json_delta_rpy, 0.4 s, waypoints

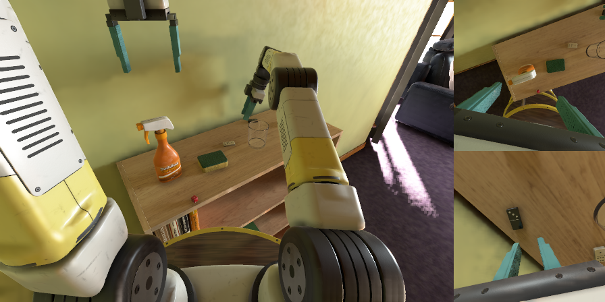R 830 -113 51, 8 31 -95, -99 -8 -11, 35. L 487 160 364, 0 0 -100, 0 -100 0, 110. Camera -48 -2 516, 79 -2 -61, -3 -100 0

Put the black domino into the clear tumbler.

{"right": {"position": {"x": 17.3, "y": -41.1, "z": -4.2}, "rotation": {"roll": -10.0, "pitch": -2.3, "yaw": -2.0}, "grip": 0.28}, "left": {"position": {"x": 0.3, "y": 0.0, "z": 0.6}}}
